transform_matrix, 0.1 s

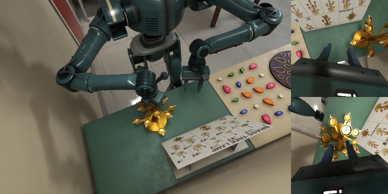R 405 -181 265, -6 9 -99, 81 58 0, 39. L 411 17 243, 31 -14 -94, -41 -91 0, 50. Base. Camera 691 -263 913, -45 8 -89, 36 93 -9
right matrix: -0.578 0.814 -0.061 0.405 0.809 0.581 0.092 -0.181 0.110 0.004 -0.994 0.265; gripper: 0.039
left matrix: 0.856 -0.412 0.313 0.411 -0.387 -0.911 -0.141 0.017 0.343 0.000 -0.939 0.243; gripper: 0.050
base: 0.000 0.000 0.000

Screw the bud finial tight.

right matrix: -0.623 0.782 -0.005 0.405 0.782 0.623 0.010 -0.181 0.011 0.002 -1.000 0.266
left matrix: 0.856 -0.412 0.313 0.411 -0.387 -0.911 -0.142 0.016 0.343 0.000 -0.939 0.243
